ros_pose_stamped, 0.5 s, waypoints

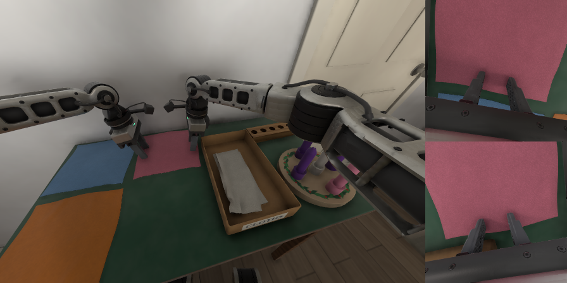R 516 76 755, -4 19 -98, 97 23 0, 40. L 478 241 755, 5 -18 -98, -97 -23 0, 40. Base. Head 0 41. Camera 124 0 1108, 75 0 -66, 0 -100 0
right_pose: {position: {x: 0.5162, y: 0.0762, z: 0.7553}, orientation: {x: -0.619, y: -0.780, z: -0.060, w: 0.076}}
right_gripper: {position: 0.0399}
left_pose: {position: {x: 0.4779, y: 0.2413, z: 0.7551}, orientation: {x: 0.781, y: -0.617, z: 0.075, w: 0.057}}
left_gripper: {position: 0.0401}
base: {forward: 0.0000, left: 0.0000, turn_left: 0.000}
head: {pan: 0.001, tilt: 0.721}

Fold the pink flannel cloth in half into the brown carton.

right_pose: {position: {x: 0.5162, y: 0.0761, z: 0.7543}, orientation: {x: -0.619, y: -0.780, z: -0.059, w: 0.076}}
right_gripper: {position: 0.0317}
left_pose: {position: {x: 0.4782, y: 0.2412, z: 0.7543}, orientation: {x: 0.781, y: -0.617, z: 0.075, w: 0.058}}
left_gripper: {position: 0.0311}
head: {pan: -0.002, tilt: 0.720}
